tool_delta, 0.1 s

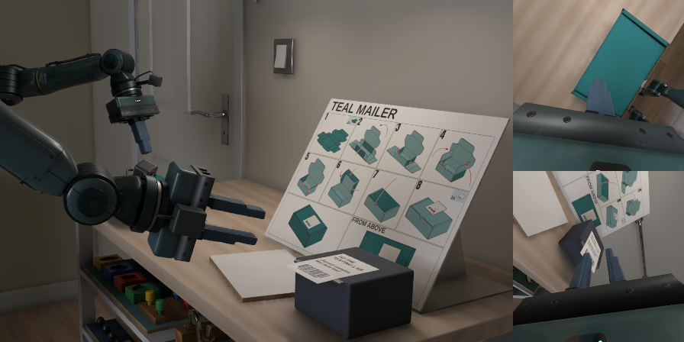R -5 220 797, 90 27 35, 29 -96 0, 25. L -251 220 1441, 33 91 -26, -63 1 -78, 0. Base. Camera 1204, 0 18 98, 100 -1 0

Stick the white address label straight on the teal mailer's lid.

R471502504501498489500 L500500500 B500500500
